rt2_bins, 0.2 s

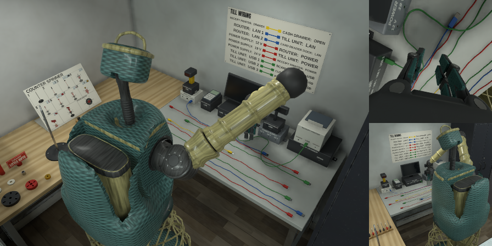R 699 -265 95, 2 -5 -100, -99 -16 -1, 37. Base. Camera -584 -715 1314, 62 44 -65, 56 -83 -3

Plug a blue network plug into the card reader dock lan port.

0 121 95 124 129 128 105 166 128 128 128
